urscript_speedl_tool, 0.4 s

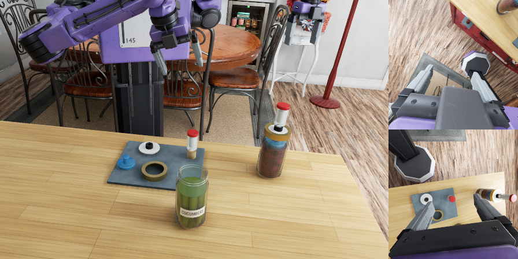R -19 283 808, 32 93 20, 95 -31 -8, 94. L 380 255 1037, 0 100 0, -95 0 -32, 94. Base. Camera 579, 3 52 85, 100 -5 0

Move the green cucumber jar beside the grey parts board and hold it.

speedl(in_tool([-0.099, -0.046, 0.032, -0.47, 0.21, 0.50]), a=5) # right
rq_move(0) # right
speedl(in_tool([0.000, 0.000, 0.000, 0.00, 0.00, 0.00]), a=5) # left
rq_move(0) # left
set_base([0.000, 0.000, 0.000])
